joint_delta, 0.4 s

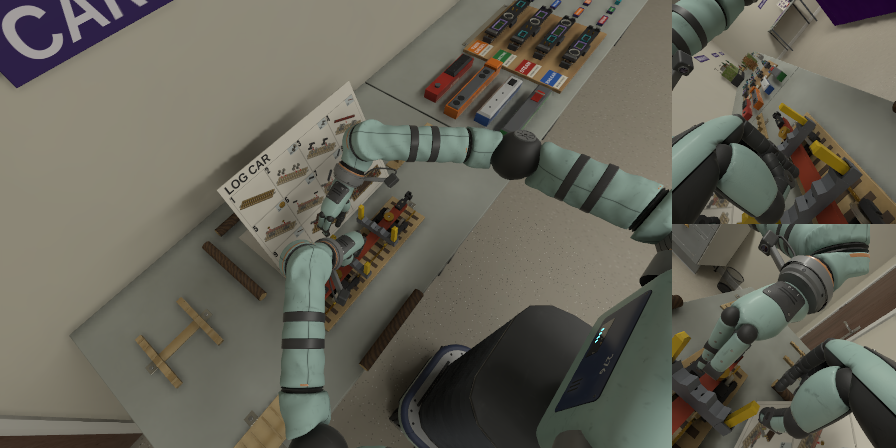R joints 85 22 -58 49 134 -77 -35, 584 48 1018, -1 17 -99, -1 99 17, 12, tips 13 22 104, 13 57 105, 5 36 62. L joints 63 42 -46 87 120 -76 -24, 515 53 983, 3 -17 -99, -2 99 -17, 0, tips 18 -37 67, 14 -43 105, 5 -37 62. Torso joints 273. Base. Camera 301 310 1711, 36 -34 -87, -74 -67 -4

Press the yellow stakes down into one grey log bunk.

R498499503496502500495501t500500500i500500500m500500500 L514541499587518496580500t500500501i500502500m500500500 B500500500
